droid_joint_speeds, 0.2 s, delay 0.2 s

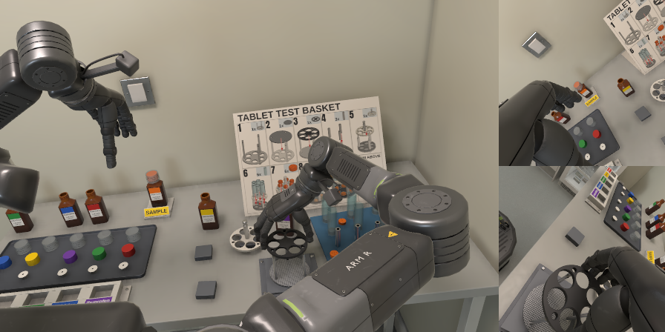R joints 98 57 -105 78 132 -73 -82, 481 -298 109, 0 0 -100, -7 100 0, 89, tips 15 -4 124, 21 99 124, 4 99 125, -12 94 122, -28 95 107. L joints 112 11 -64 93 73 -112 74, 438 -12 407, 0 0 -100, -100 0 0, 96, tips 15 12 123, 21 -106 124, 4 -106 125, -13 -107 122, -28 -104 102. Torso joints 305. Base. Camera -198 -300 721, 85 8 -51, 2 -99 -11

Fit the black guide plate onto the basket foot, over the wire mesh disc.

[-0.06, -0.01, 0.00, -0.01, -0.02, 0.04, -0.02, 0.23, 0.000, 0.000, 0.000, 0.000, 0.000, 0.000, 0.000, 0.000, 0.000, 0.000, 0.000, 0.000, 0.000, 0.000, 0.000, 0.00, 0.00, 0.00, 0.00, 0.00, 0.00, 0.00, 0.00, 0.000, 0.000, 0.000, 0.000, 0.000, 0.000, 0.000, 0.000, 0.000, 0.000, 0.000, 0.000, 0.000, 0.000, 0.000, 0.000, 0.000, 0.000, 0.00]
